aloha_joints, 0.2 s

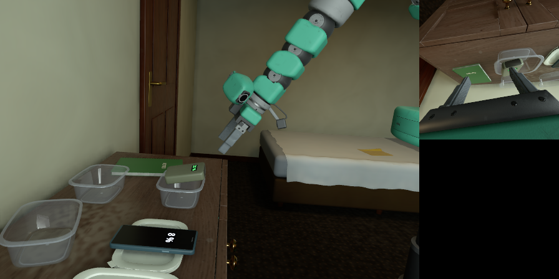R joints -4 16 -14 26 52 -1 -26, 685 96 133, 56 -10 -82, -3 99 -14, 86. Torso joints 422. Camera 686 873 310, 5 -97 -22, -100 -6 6
[-0.071, 0.279, -0.247, 0.450, 0.902, -0.023, -0.452, 0.78, 0.422]

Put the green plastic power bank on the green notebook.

[-0.157, 0.309, -0.249, 0.440, 0.993, -0.091, -0.481, 0.78, 0.422]
